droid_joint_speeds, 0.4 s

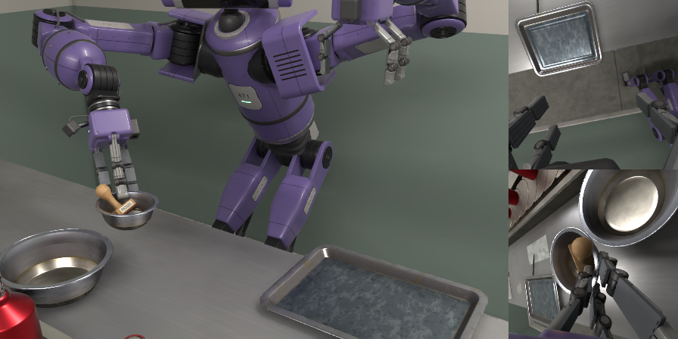R joints 129 58 -91 105 -95 43 109, 657 91 902, 33 50 -80, -38 -71 -60, 4. L joints -68 94 130 100 114 -115 17, 386 480 1129, 0 0 -100, 0 -100 0, 128. Torso joints 301. Camera 1355 901 1366, -76 -52 -38, -56 83 -1

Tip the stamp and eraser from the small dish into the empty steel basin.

[-0.02, 0.05, -0.04, -0.48, 0.30, 0.09, -0.72, 1.00, 0.00, 0.00, 0.00, 0.00, 0.00, 0.00, 0.00, 0.00, -0.001]
